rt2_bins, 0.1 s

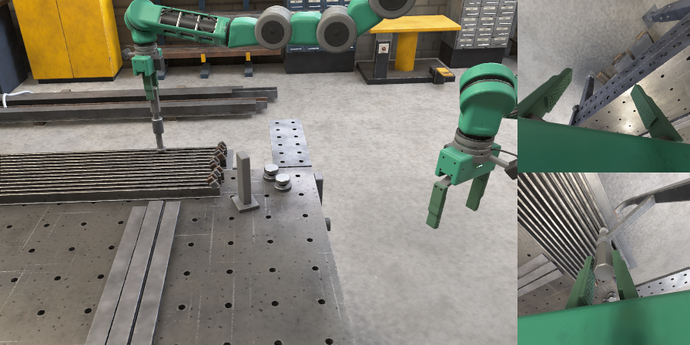R 117 -900 1097, 0 0 -100, -99 -12 0, 27. L 474 -34 1093, 1 -5 -100, 78 -62 3, 104. Base. Camera 1313 -119 1636, -81 -30 -50, -33 94 -3

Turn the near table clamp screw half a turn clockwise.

0 128 128 128 128 128 86 255 128 128 128 128 128 128 0 128 128 128
